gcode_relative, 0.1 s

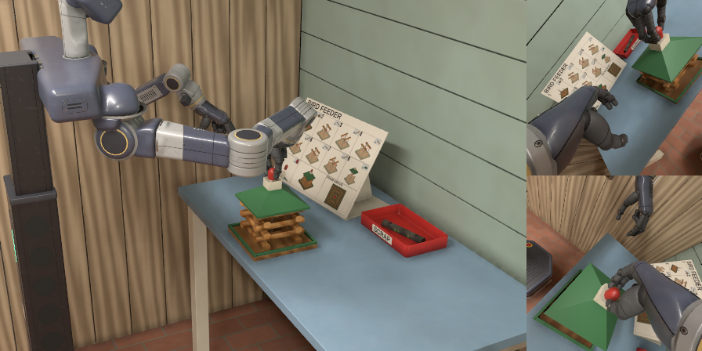R 532 -83 214, -1 -1 -100, -10 99 -1, 19, tips 14 30 123, 23 64 125, 6 64 125, -9 40 63, -20 39 56. L 456 163 226, 0 0 -100, -94 35 0, 60, tips 15 -9 124, 24 -84 126, 6 -85 126, -10 -40 66, -21 -39 59. Base. Camera -254 -1771 1021, 38 84 -40, 91 -41 1

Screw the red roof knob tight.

T1 G91 G1 X-0.3 Y0.0 Z0.5 A0.0 B-0.2 C-9.5 S4.7
T1 M100 (ring) 0.0 -0.1 -1.2
